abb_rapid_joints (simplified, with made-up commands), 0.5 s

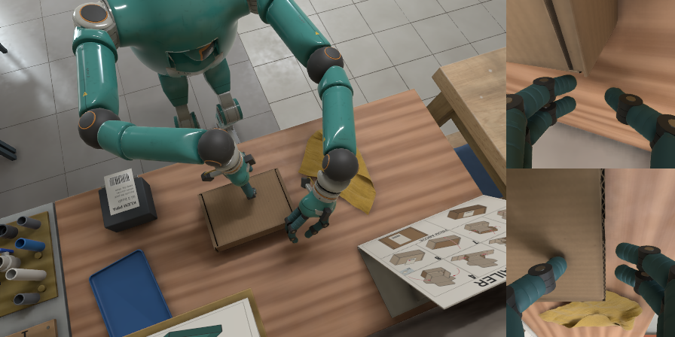R joints 120 38 -58 71 -89 92 61, 608 22 882, 5 27 -96, -100 3 -4, 45, tips 0 -31 145, 12 31 146, -12 31 146. L joints 116 42 -58 44 -91 70 108, 782 105 855, 37 -39 -84, 19 92 -34, 26, tips 0 22 146, 12 -21 146, -12 -21 147. Torso joints 305. Base. Camera 854 -64 1646, -33 13 -93, 34 94 1
T_ROB_R: MoveAbsJ [120.0,37.8,-58.2,70.8,-88.7,91.8,61.1], v10, fine, tool0;
T_ROB_R: g_MoveTo 44.9;
T_ROB_R: Set_thumb [0.0,-31.2,145.2];
T_ROB_R: Set_index [11.5,31.0,146.3];
T_ROB_R: Set_middle [-11.5,30.7,146.5];
T_ROB_L: MoveAbsJ [115.5,42.0,-57.5,44.0,-90.9,69.8,107.9], v10, fine, tool0;
T_ROB_L: g_MoveTo 26.0;
T_ROB_L: Set_thumb [0.0,22.0,145.5];
T_ROB_L: Set_index [11.5,-20.9,146.3];
T_ROB_L: Set_middle [-11.5,-21.4,146.9];
Set_torso [305.0];
Set_base [0.0,0.0,0.0];

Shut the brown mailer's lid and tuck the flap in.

T_ROB_R: MoveAbsJ [119.6,37.7,-58.4,70.9,-88.9,91.4,61.1], v20, fine, tool0;
T_ROB_R: g_MoveTo 44.0;
T_ROB_R: Set_thumb [0.0,-30.2,145.7];
T_ROB_R: Set_index [11.5,30.3,146.2];
T_ROB_R: Set_middle [-11.5,30.8,146.4];
T_ROB_L: MoveAbsJ [115.5,42.0,-57.5,43.9,-90.9,69.8,107.9], v10, fine, tool0;
T_ROB_L: g_MoveTo 25.9;
T_ROB_L: Set_thumb [0.0,22.7,145.4];
T_ROB_L: Set_index [11.5,-20.7,146.1];
T_ROB_L: Set_middle [-11.5,-21.7,146.8];
Set_base [0.2,0.1,0.0];
